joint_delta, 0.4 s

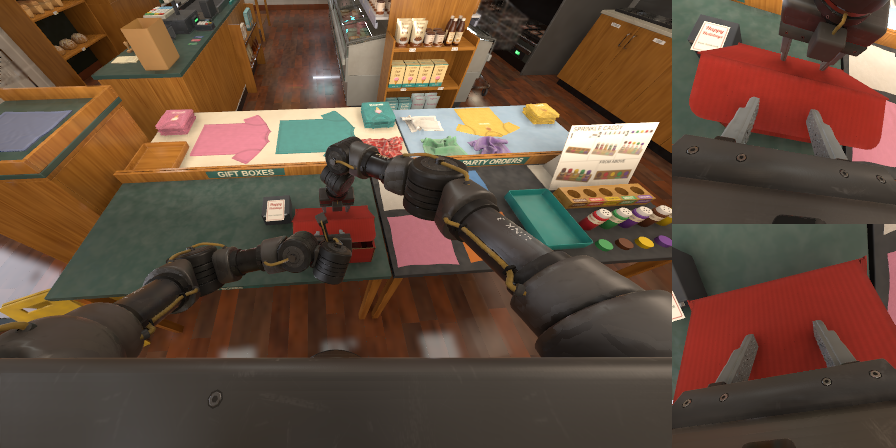R joints 74 -7 -92 43 -67 -21 -48, 644 0 997, 26 2 -97, 7 -100 0, 70. L joints 43 12 -78 110 -30 -101 -69, 501 20 1047, 77 5 -64, 7 -100 0, 60. Torso joints 945. Base. Head 0 54. Camera 123 0 1631, 58 0 -81, 0 -100 0

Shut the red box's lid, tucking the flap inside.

R499500499499500500500500 L521503457470495530549500 B500500500 E500500
